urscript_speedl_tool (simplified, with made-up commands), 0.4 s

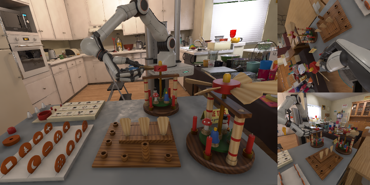R -4 136 696, 99 12 11, -4 81 -58, 0, tips 21 55 176, 34 74 178, 9 76 178, -14 61 79, -31 59 72. Base. Camera 371, -3 35 94, 100 8 0

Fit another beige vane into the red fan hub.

speedl(in_tool([-0.083, -0.055, 0.017, -0.56, 0.85, 0.11]), a=5)
rq_move(255)
set_thumb([0.000, 0.000, 0.000])
set_index([0.000, 0.000, 0.000])
set_middle([0.000, 0.000, 0.000])
set_ring([0.000, 0.000, 0.000])
set_little([0.000, 0.000, 0.000])
set_base([0.000, 0.000, 0.000])
